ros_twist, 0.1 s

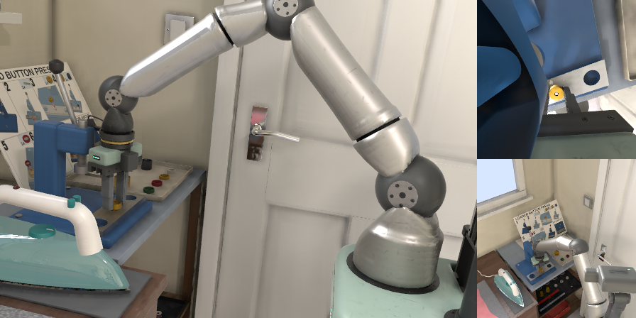R 605 -33 52, 0 0 -100, -27 -96 0, 29. Base. Camera 193 852 445, 17 -95 -28, -97 -21 11

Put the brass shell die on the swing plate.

twist: {linear: {x: 0.000, y: 0.000, z: 0.000}, angular: {x: 0.00, y: 0.00, z: -0.23}}
gripper: {position: 0.000}
cmd_vel: {linear: {x: 0.000, y: 0.000}, angular: {z: 0.00}}
